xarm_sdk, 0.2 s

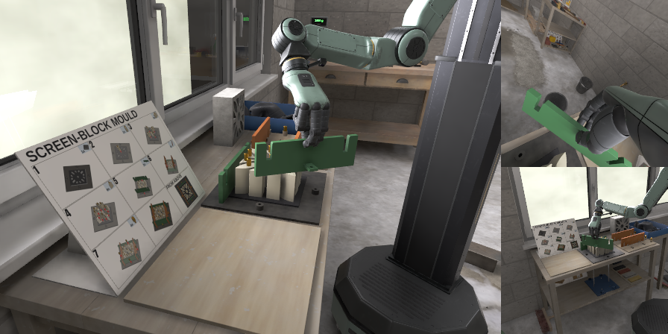R 594 -106 203, 0 -3 -100, 35 94 -2, 6, tips 19 43 148, 31 69 149, 8 68 150, -14 51 67. Base. Camera 1216 416 466, -59 -71 -40, -77 63 2
arm.set_servo_cartesian([594.2, -106.0, 202.8, -178.6, 0.4, 159.5])
arm.set_gripper_position(47)
arm.move_thumb(19.5, 42.9, 148.3)
arm.move_index(30.6, 68.6, 149.4)
arm.move_middle(7.8, 68.2, 149.6)
arm.move_ring(-13.6, 51.3, 67.4)
base.move(0.0, 0.0, 0.0)

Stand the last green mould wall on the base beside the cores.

arm.set_servo_cartesian([607.3, -83.2, 178.7, -178.9, 0.8, 173.0])
arm.set_gripper_position(0)
arm.move_thumb(20.4, 63.9, 141.3)
arm.move_index(28.8, 59.2, 146.0)
arm.move_middle(7.1, 56.9, 144.2)
arm.move_ring(-13.6, 50.5, 67.9)
base.move(-0.1, 0.0, 0.0)
